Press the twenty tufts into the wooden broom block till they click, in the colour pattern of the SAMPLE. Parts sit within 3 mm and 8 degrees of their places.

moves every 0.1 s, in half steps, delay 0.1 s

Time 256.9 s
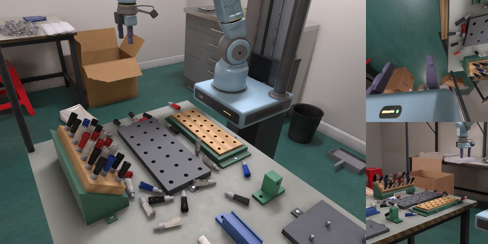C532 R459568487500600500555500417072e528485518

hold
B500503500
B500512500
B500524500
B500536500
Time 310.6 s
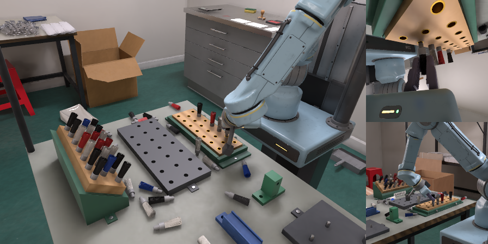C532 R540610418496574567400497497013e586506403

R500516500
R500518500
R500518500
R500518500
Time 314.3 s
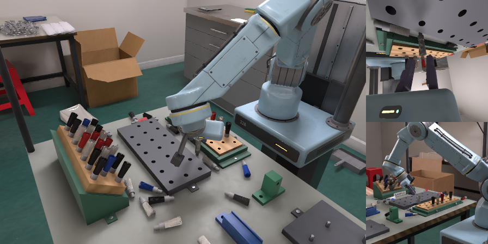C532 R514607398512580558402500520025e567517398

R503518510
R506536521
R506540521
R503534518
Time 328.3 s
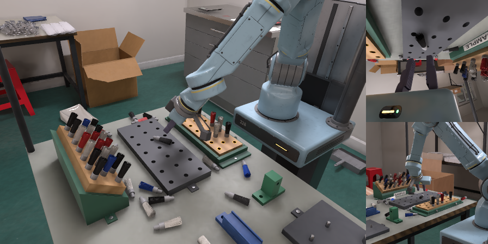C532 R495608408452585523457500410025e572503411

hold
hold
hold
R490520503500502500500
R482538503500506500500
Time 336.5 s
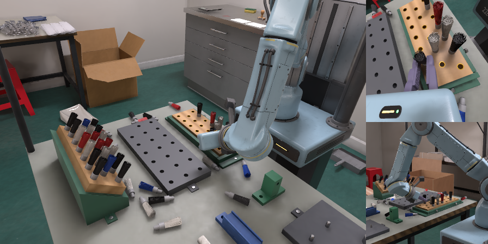C532 R530613410473553580595500533013e564514402

R500508500
R500500500
R502498499
R502498499
hold
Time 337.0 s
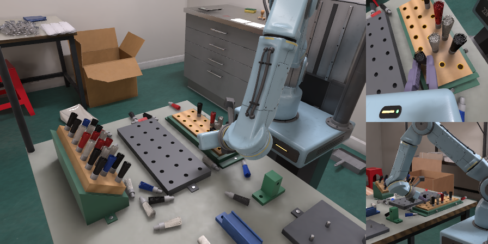C532 R530613410473554579594499533013e564514403

hold
R502498499500500497512
hold
hold
hold
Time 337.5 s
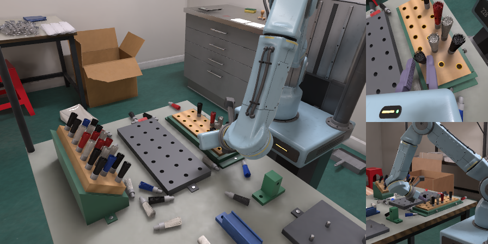C532 R531613410474555580594498533025e564513403

R501498502
R505492504500500503500
R507480502
R504466502
R500454500
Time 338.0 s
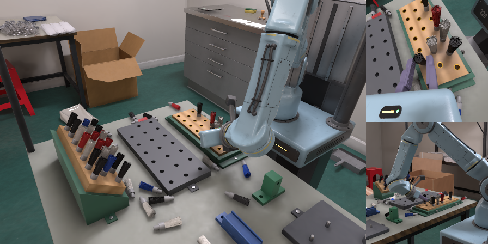C532 R531612411473554579594499533025e565512404

R496448498499498498500
R490454490496494495500
R480466480492488493500
R466482468489482489500
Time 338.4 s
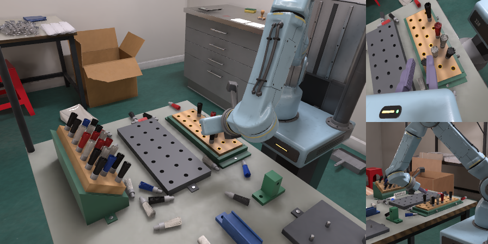C532 R530601410472556578594498535025e569505410

R455490459485476484500
R449498453482474483500
R449500451481472485500
R447500450479472483500
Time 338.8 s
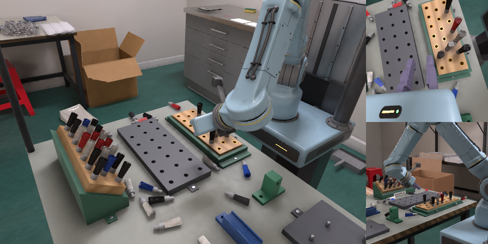C532 R522598402467567567586493550025e566503414

R449500451481472482500
R449500453481472482500
R449502451481472482500
R448504452481472482500
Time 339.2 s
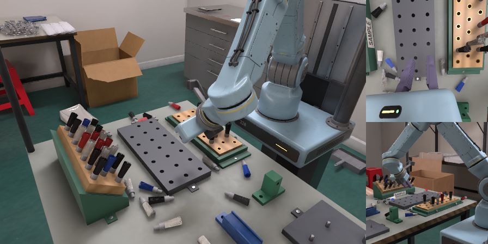C532 R510598391465580549573491568025e561503418

R448508449479472483500
R448520452481472485500
R448534452479472483500
R452546454482474483500
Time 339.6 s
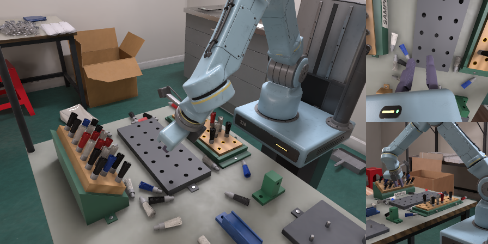C532 R499600380467590529556493583025e552506420

R455548459483476485500
R466544466487482487500
R476538478490488490500
R487526487494492495500
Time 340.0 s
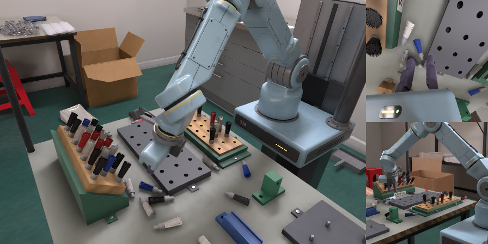C532 R489610372474596514540498592025e540515421

R495510494
hold
hold
R501502502
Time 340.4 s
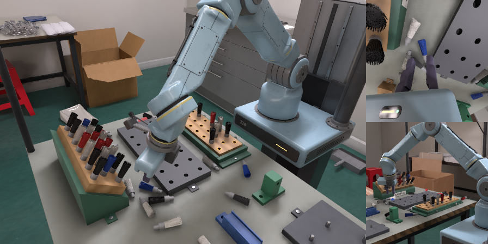C532 R488613370476597510537499593025e537517421

R500512503
R495532504
R492544503500498500500
R492540503
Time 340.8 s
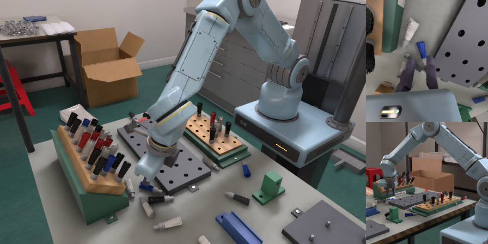C532 R487618370476597510537499593025e536519420

R494534505
R494532502
R497524502
R500512500
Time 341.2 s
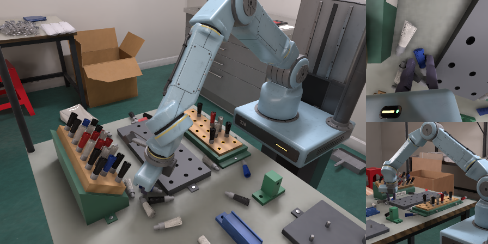C532 R486625371476597510536499593025e534523418

hold
hold
R500502500500500500475
hold
hold
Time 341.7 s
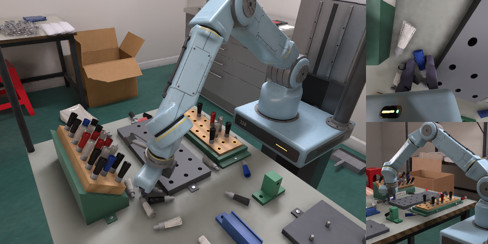C532 R486626371476597510536500593023e533524418

hold
hold
hold
hold
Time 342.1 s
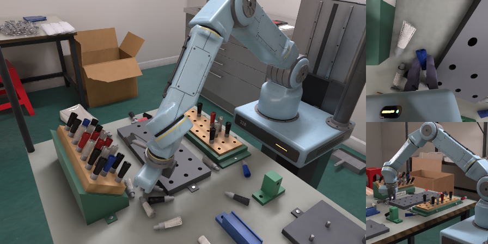C532 R486626371476597510536500593014e533524418

hold
R500484500
R501468502
R501462502
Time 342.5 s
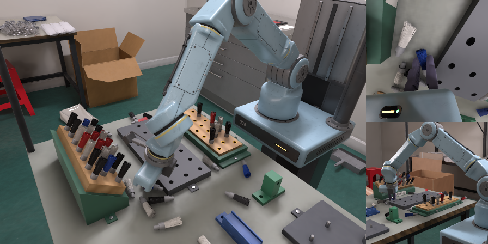C532 R486623371476597510536500593013e534523418

R500470507500504500500
R501480517500512500500
R502488532500518500500
R503498543502524499500
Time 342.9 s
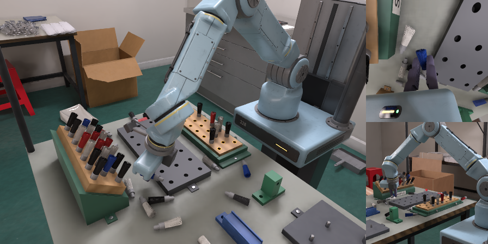C532 R486618374476597511541500591013e536519421

R505500552500530500500
R506500556500534500500
R499498564497538500500
R504500558499534498500
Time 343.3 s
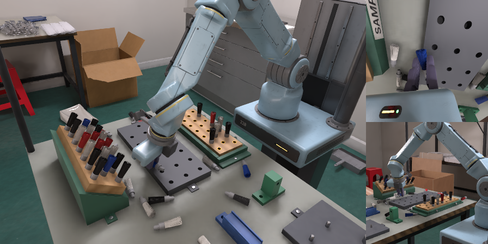C532 R487617385479597516560500580013e537515424

R506500554502532499500
R503502550502530499500
R503504543500524500500
R503508530500518500500
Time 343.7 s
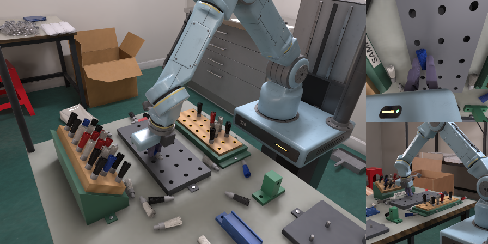C532 R488618396484597520577499564013e538512428

R503512520500512500500
R500514510
R500510503500502500500
hold
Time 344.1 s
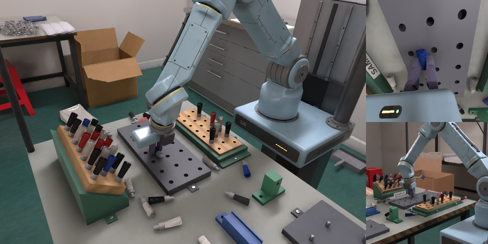C532 R489620400485597521582500558013e537512429

R500502500
hold
hold
R500500500500500500511
hold
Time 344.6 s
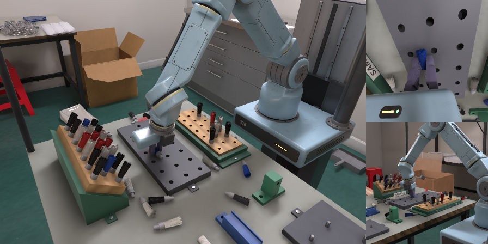C532 R489620400486597521582500557013e537512429

hold
hold
hold
R503496500
R505488504
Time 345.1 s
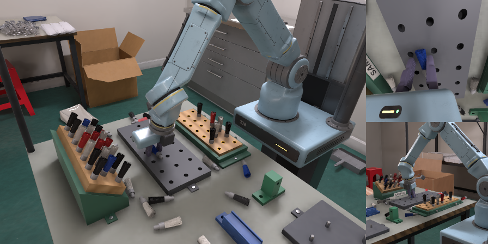C532 R489620400486597521582500557025e537512429

R504472502495500496500
R501458502488500491500
R500450503479500486500
R498450501474500482500
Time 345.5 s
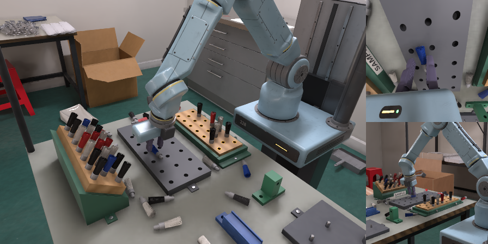C532 R489616400487597519582500557025e538509433

R498462501473500481500
R498478501474500480500
R498490501473500481500
R498498501473500481500
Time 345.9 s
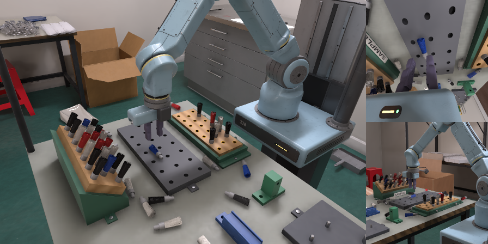C532 R489607401500600500582500558025e535506447

R498502501475500481500
R498504501478500484500
R501508502484500489500
R501510502490500493500
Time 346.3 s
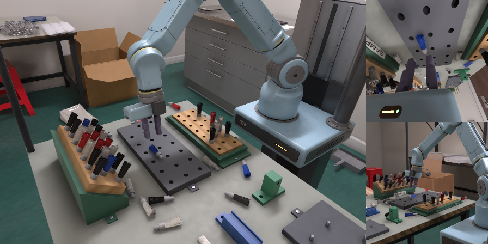C532 R489607401515597480582500558025e529509458

R500508500
R498504501
hold
hold
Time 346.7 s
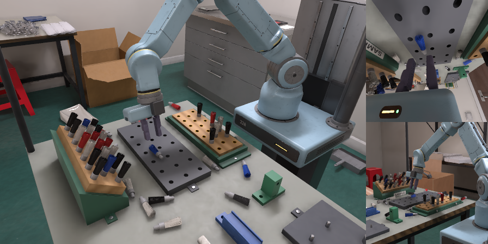C532 R489608401518595475582500558025e526511461

R504520495
R507540492500498500500
R507546492
R505538494
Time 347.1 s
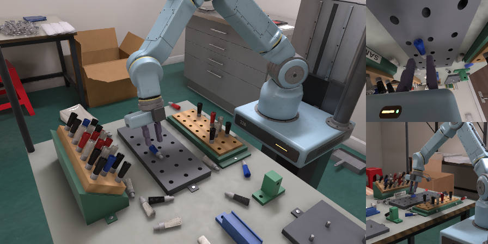C532 R490614400518595475581500558025e525513459

R505530494
R504526495
R500518497
R500508500
